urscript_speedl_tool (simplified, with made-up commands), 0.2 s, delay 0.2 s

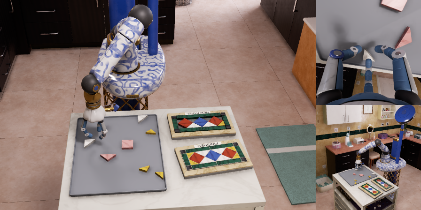R -243 1124 1264, 0 100 1, -22 1 -98, 37, tips 0 -27 147, 23 13 147, -23 14 147. Base. Camera 2001, 1 61 79, 100 -1 0

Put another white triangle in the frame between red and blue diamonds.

speedl(in_tool([-0.038, 0.014, 0.030, 0.03, -0.02, -0.02]), a=5)
rq_move(189)
set_thumb([0.000, 0.000, 0.000])
set_index([0.000, 0.000, 0.000])
set_middle([0.000, 0.000, 0.000])
set_base([0.000, 0.000, 0.00])
